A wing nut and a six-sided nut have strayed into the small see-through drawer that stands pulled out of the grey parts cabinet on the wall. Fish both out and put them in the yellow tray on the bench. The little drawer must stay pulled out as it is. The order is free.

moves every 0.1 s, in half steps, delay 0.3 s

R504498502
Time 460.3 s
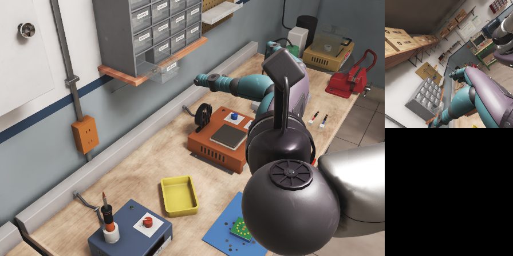C538 R512555361448512584584490554096t515488623i521606624m504606625r487607622l472604602e602544320

hold
Rm500498500
Ri498500500m500481499r500489501l500498501
Ri496500500m500456485r500458494l502476507
Ri495500500m502446462r502437467l506446496
Rm502461457r503452448l507440467
Ri498500500m502484471l504464455
Rl501491466
Rm500499494l500501486
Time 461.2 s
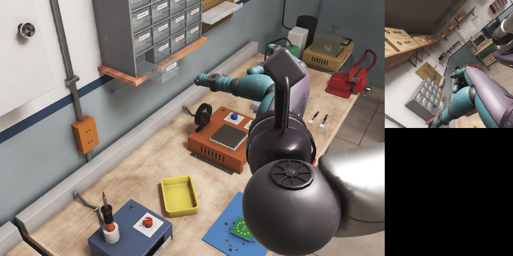C538 R512555361448512584584490554075t515488623i516605624m505551598r489548600l476560604e602544320

Rt500501500i500499500m500500495r500500495l501501494
R500504512499498497500t500512501i500489501
R496510528500496491500t500515501i500487501
R493518551500492484500t500514501i500485501e503476511
R488526571500488475500t500513500i500486500e502460522
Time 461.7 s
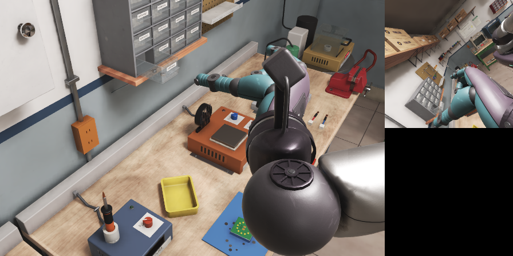C538 R512555361448512584584490554069t515489623i515604624m506543575r490540568l479539560e602544320

R485534593500486468500t500513500i500487500
R483540609499484461500t500513500i500488500
R482544623497482455500t500511500i500488500
R482546627497482452500t500509500i500488500
R483544630496480454500t500509500i500488500e488460534
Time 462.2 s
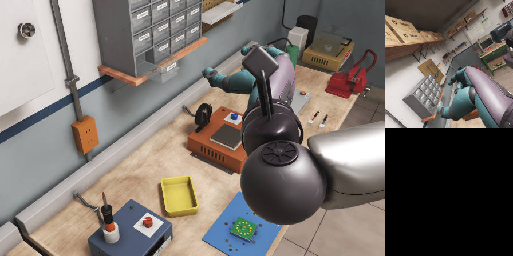C538 R510560373445520581578478559034t515513624i515580625m506543574r490540566l479539559e602539323

R484544628496480454500t500510500i500490500e484462537
R486542629493478455500t500511500i500495500e482462540
R487542627493476455500t500504499i500495499e479462546
R486540625492474457500t501515495i503483494m500500498r500501498l500500498e478462547
R485538622494474458500t500505498i501494498m500501500r500500499l500501500e475466550
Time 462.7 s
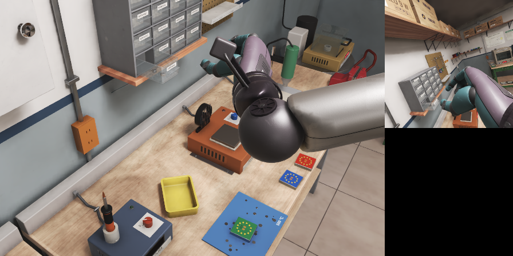C538 R506570398444539573560458568010t515528625i516562626m506543574r490540566l479539559e600530330

R485538618493472459500t501514496i502489496m500500498r500500498l500500499e472468551
R485538615493470459500t501511497i501492497m500500497r500500497l500500497e469472552
R484536612493468462500t499493502i498508503m500500501r500500501l500500501
R483536609493466462500t499493503i498509503l500500502
R480536606494466465500t500494502l500500502
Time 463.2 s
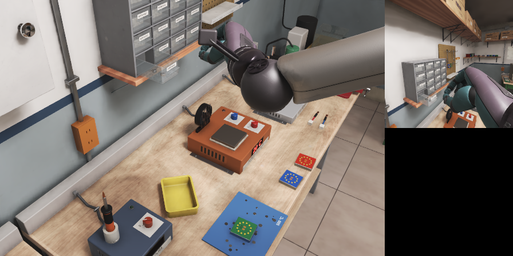C538 R502579421447559561532448579000t516540622i517551622m506544572r490540564l479539558e596523339

R481538601494464465500l500500501
R480538599494464465500e451502548
R478538598496462466500e444512547
R475538596495462468500e434526541
R472540592497462469500e420554524
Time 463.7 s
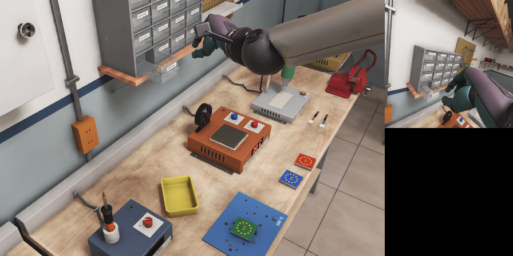C538 R498587442452575546500447585003t515534624i516559625m506544574r490540566l479539559e588519350

R472542592498462467500e400602499
R470544588498462467500e391628499
R464544585498462467500e397618525
R462542582500462468500
R464544578500466470500
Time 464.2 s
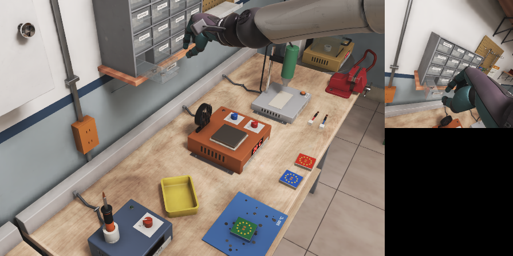C538 R494597460461586532467454582003t515534624i516559625m506544574r490540566l479539559e575526357

R466542570500470475500
R470536559500474479500
R475528546500480484500
R484518532500486488500
R492510518
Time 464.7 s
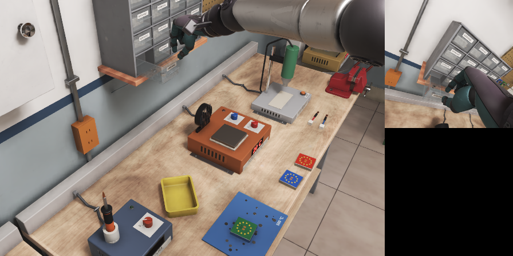C538 R486606475473593524440465572003t515534624i516559625m506544574r490540566l479539559e558543367

hold
hold
hold
hold
hold
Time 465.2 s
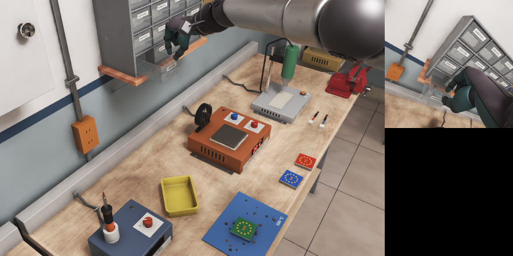C538 R483609479478595521432469567003t515534624i516559625m506544574r490540566l479539559e554546376

hold
R506496501
hold
hold
R505498503
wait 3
R496498503
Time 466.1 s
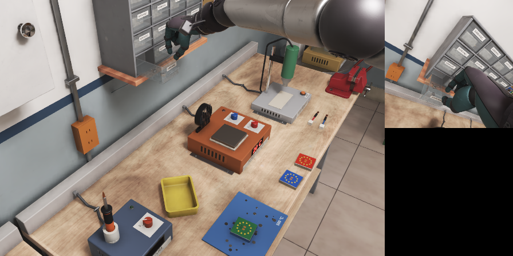C538 R484609480478595521432469567003t515534624i516559625m506544574r490540566l479539559e554546376

R490498506498502499500
R479500509496502498500
R470504513494504499500
R464512515494504499500
R464518516494506499500
R466526516e478546522
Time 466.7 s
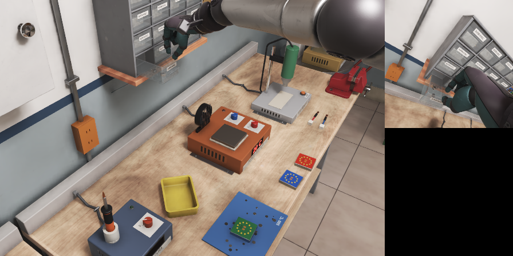C538 R482609480478595521432470567003t515534624i516559625m506544574r490540566l479539559e553547377

R470528513496506500500
R475530512
R479530509497504501500
R483528511
R484528507500502500500
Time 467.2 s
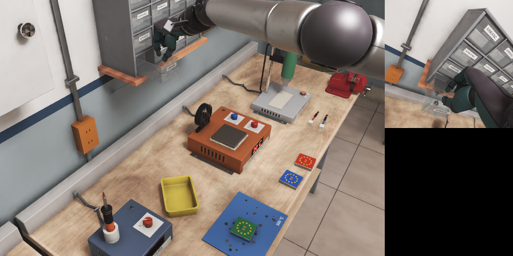C538 R475613483480596518434473570003t515534624i516559625m506544574r490540566l479539559e550554382

R487526507500502500500
R490526506500502500500
R492522507
R494518506500502500500
R498512504
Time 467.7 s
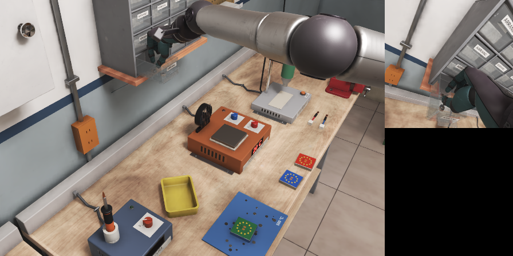C538 R470619485481597517436474572003t515534624i516559625m506544574r490540566l479539559e548559385

hold
hold
hold
R501504503
R500510504497500501500
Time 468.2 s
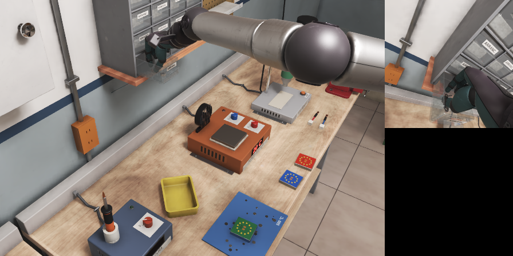C538 R469622485481597518437474573003t515534624i516559625m506544574r490540566l479539559e547562386

R497514505497502501500
R497514505
hold
hold
R504500502
Rt500505500i501495500
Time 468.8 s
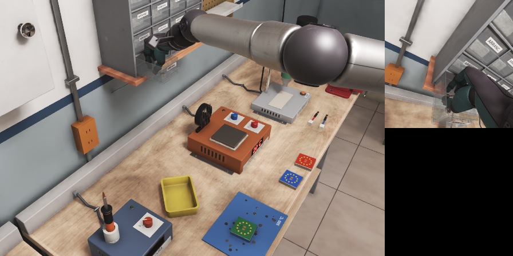C538 R468624486481597517437475573003t515534624i516559625m506544574r490540566l479539559e546564387

hold
Rt500505500i501494500
Rt500504500i501495500
Rt500504500
Rt500503499i500496498
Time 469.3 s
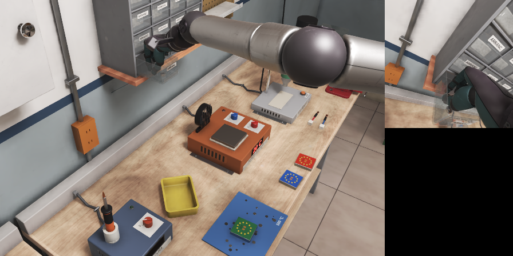C538 R468625486481597517437475574000t515538624i516555626m506544574r490540566l479539559e546564388

Rt501507497i501492497m500500498r500500498l500500499
Rt501511495i502489495m500500497r500500497l501500497
Rm500500497
Rt501511496i501489496m500500497r500500497l501501497
Rm500500497r500500497
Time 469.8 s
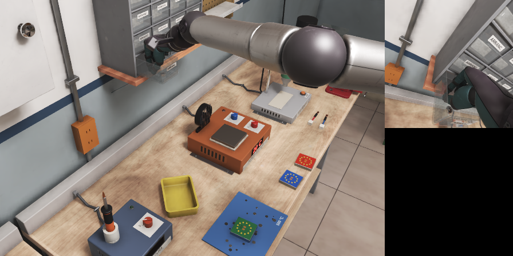C538 R468625486481597517437475574000t515540624i517553626m506544573r490540565l478539559e546564388

Rm500500497r500500497l500500498
R505492498502500501500m500500497r500500497l500500498
R508486498503500504500e501500489
R510480494504500505500m500500497r500501497l500501498
R512476495504500505500
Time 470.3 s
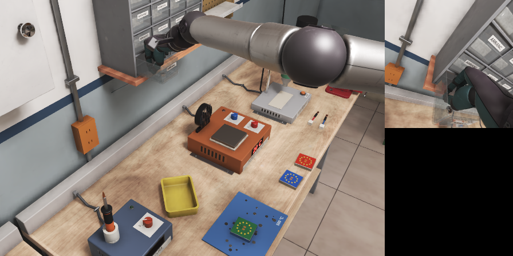C538 R468625486481597517437475574000t515540624i516552626m506544568r491540560l479540555e546564388

R513470493506500506500m500500497l500501498
R513466493506502506500m500501498r499501499
R516460493509502509500
R515454490510502510500
R516448491512500511500r500502499
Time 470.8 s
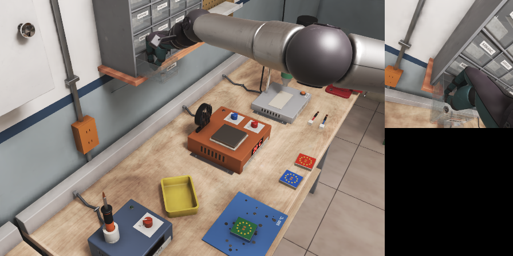C538 R469621485478596520438471573000t515540624i516552626m506544564r491541557l478541552e547563385

R516442493514500512500e514472471
R514446496514500512500
R512454500510502510500
R507470499
R506484501
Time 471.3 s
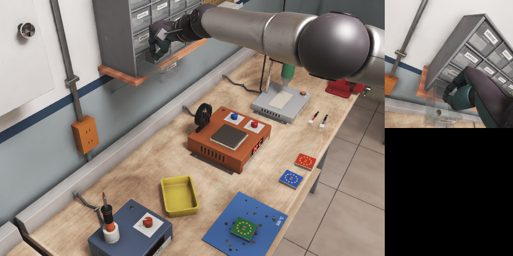C538 R471611483472592527441461571000t515540624i516552625m506545563r490543556l478541551e549556379

R504494500502500501500
hold
R504498500
hold
R504498502
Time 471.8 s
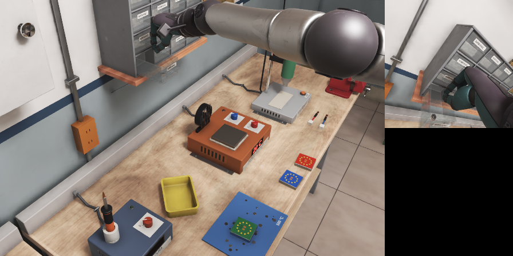C538 R471607483469590531443456570000t515540624i516552625m506545563r490543556l478541551e551554376

R505498498
R516496488502502501500
R531494474502506501500
R549492452503514499500
R564496437504522497500e528506408
R572508428505532496500e526566379
R572522428507538495500e522634368
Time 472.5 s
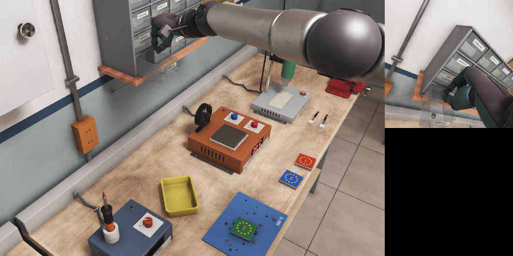C538 R473606482469590532443456570000t515540624i516552625m506545563r490543556l478541551e552553374

R564552435511536492500e522674382
R551582446512530491500
R536612460510518490500
R523630474508504490500e515616474
R513640484503492490500e507572492
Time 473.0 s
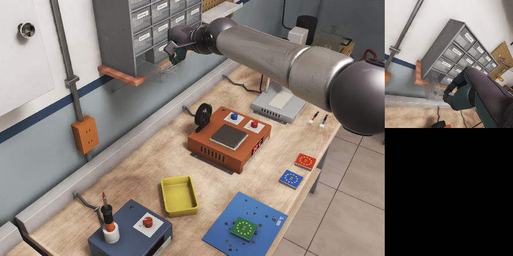C538 R485610468478589540456455578000t515540624i516552625m506545563r490543556l478541551e556566352

R506642489500484491500e500536504
R502634492498480492500e486494522
R503622495498480492500
R506616497498482492500e454378587
R504616493497482494500e448370620
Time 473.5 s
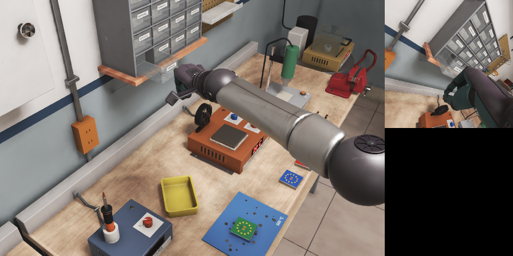C538 R489634462486588544456454577000t515540624i516552625m506545563r490543556l478541551e559588346

R498622487495478493500
R494632483492476493500
R492636482492476493500
R495640484491478491500
R499642486491480491500
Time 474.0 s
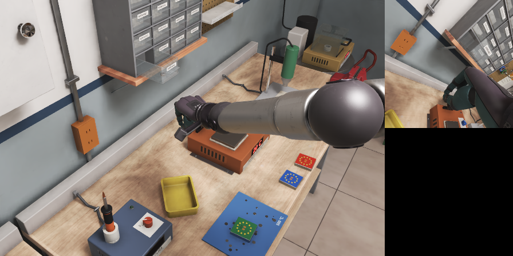C538 R490659462486590541444458571000t515540624i516552625m506545563r490543556l478541551e551571362

R501642489491482491500
R503638490490484490500
R503624490491488488500
R503608490492490489500
R503586490493492492500
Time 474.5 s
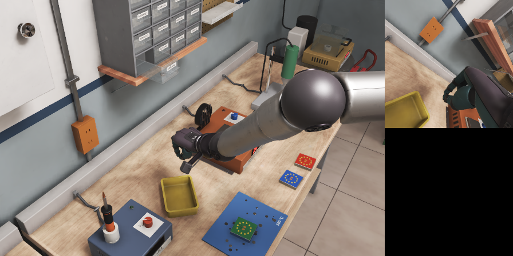C538 R488687458486593535431466564000t515540624i516552625m506545563r490543556l478541551e546580378

R503566495493494492500
R502540496
R503520499
R503506499
Rt503511497
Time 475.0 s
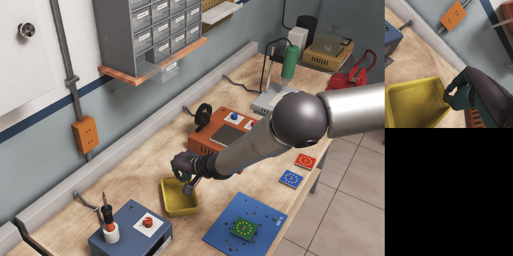C538 R488709456491595529424474560000t515540624i516552625m506545563r490543556l478541551e546595385

hold
hold
R502510501
R502520501500502500500
R502528501
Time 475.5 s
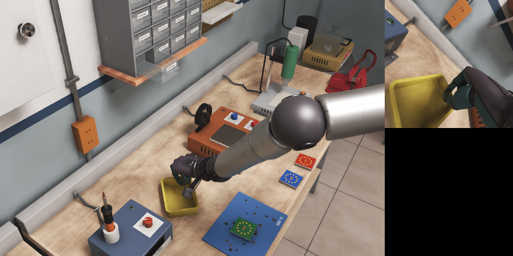C538 R488711456492596527424476560000t516540624i516552626m506545563r490543556l478541551e546597386

R502528501
R504526500
R503522499t501508497i502492497
Rt500503499i500497499
Rt500499500i500501500
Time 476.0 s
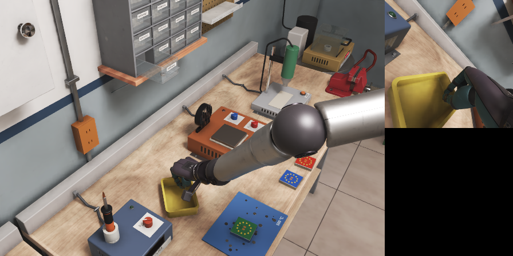C538 R488715456492596527424477561000t516540624i516552626m506545563r490543556l478541551e547602385

Rt500497500i499503500
R504500502t500495500i499505500
Rt500493500i499508500m500498503r500498504l500500503
Rt500496500i499506500m500499504r500499504l500499503
Rm500499507r500498506l501498506
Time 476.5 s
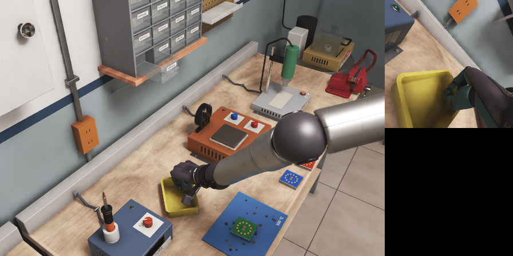C538 R488718456492596528424476561000t515538625i516554626m506545563r490543556l478541551e548605385

Rm500500506r500499504
Rm500501504r500500503l500500503
Rm500500502r500500502l500500502
Rm500500502r500500502
Rm500500502r500500502
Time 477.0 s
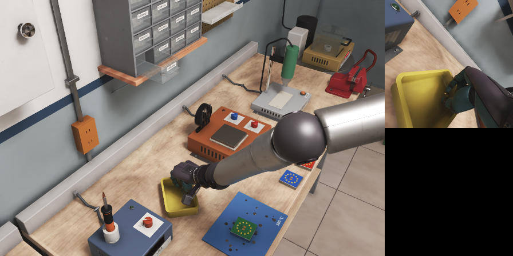C538 R488718456492596528424476561005t515532624i515561626m506543570r490541562l479539557e548605385

Rm500500502r500500502l500500501
Rr500499501
R502496501
R503482504501500503500
R504464505502500505500
R504444509503500506500e490454492
R503426511505502507500e489444487
R504406514507502508500
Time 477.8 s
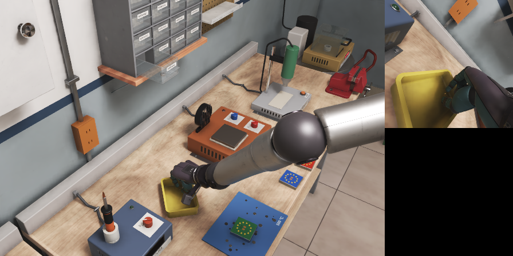C538 R488718456492596528424476561005t515532624i515561626m506544574r490540566l478539560e548605385

R505388516507504508500
R508372518509504509500
R510362519507506508500
R510356519508506511500
R509352521507508508500t500505500i501495500
